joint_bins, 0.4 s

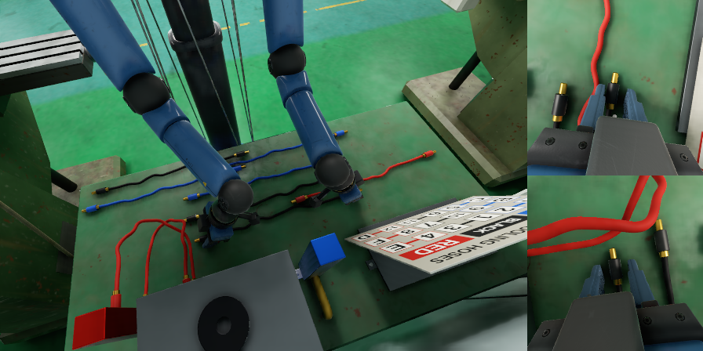R joints -27 21 61 -27 -95 117, 505 -114 19, 0 -50 -87, -100 -1 1, 36. L joints 0 12 74 -30 -87 93, 501 331 19, -2 50 -86, 100 2 -1, 29. Torso joints 806. Base. Camera 727 11 667, -49 11 -87, 28 96 -4

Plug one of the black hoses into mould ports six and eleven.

128 129 125 128 129 128 1 128 129 126 128 129 129 1 128 128 128 128
